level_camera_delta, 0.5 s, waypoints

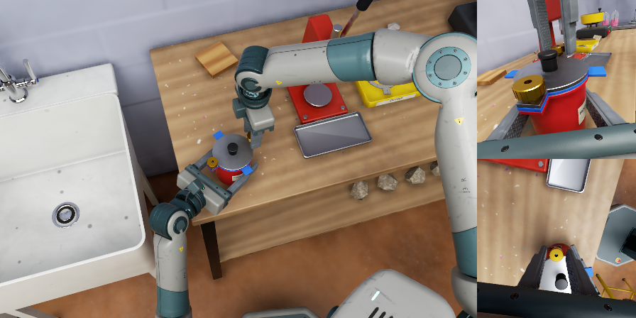R 39 930 521, 0 100 0, 31 0 -95, 37. L 6 1013 504, 60 26 75, 78 0 -63, 89. Base. Camera 1055, 1 90 44, 100 -1 0

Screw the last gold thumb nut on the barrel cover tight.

R500500500500418500500 L500500500500500500490 B500500500
